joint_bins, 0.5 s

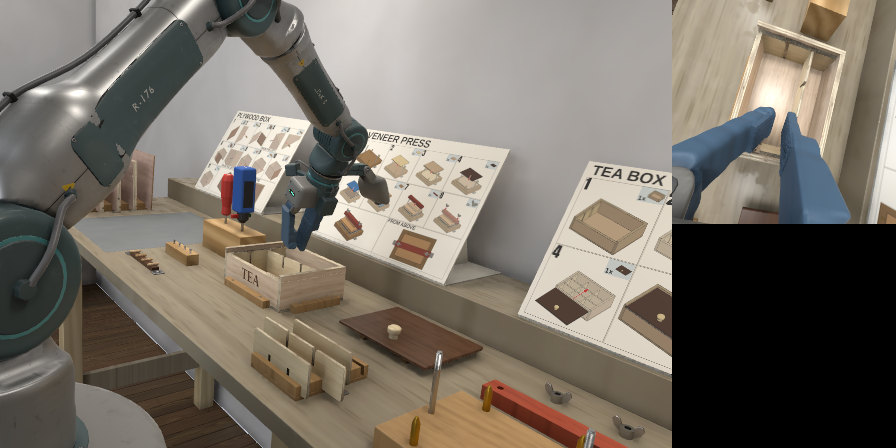R joints 23 41 82 30 50 94, 689 -180 115, 31 29 -91, 69 -72 1, 13. Torso joints 168. Base. Camera -380 -326 398, 97 7 -22, 9 -99 9

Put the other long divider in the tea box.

153 92 198 144 110 81 37 128 128 128 128
